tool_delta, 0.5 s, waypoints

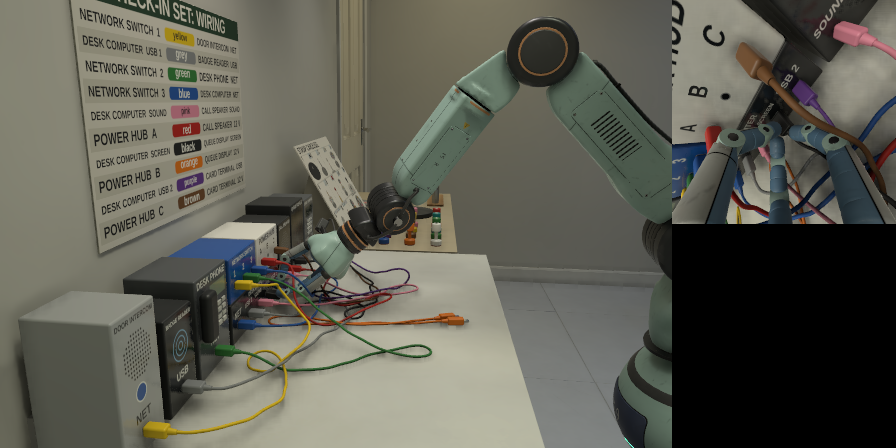R -101 344 970, -78 62 8, 62 79 -6, 11, tips 0 -12 147, 8 11 146, -15 -1 147. Base. Camera 381, 0 22 98, 100 1 0

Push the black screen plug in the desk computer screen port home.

R501492506502500500504t500500500i513485502m504506500 B500500500
